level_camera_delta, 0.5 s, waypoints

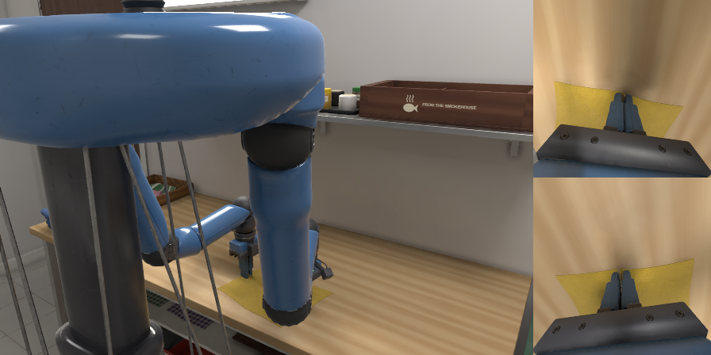R 94 710 1064, 0 100 0, -68 0 -73, 7. L -77 710 1230, 0 100 0, 69 0 72, 6. Base. Camera 724, -1 30 95, 100 2 0

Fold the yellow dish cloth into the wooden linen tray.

R501502500500500500495 L499503500500500500494 B500500500
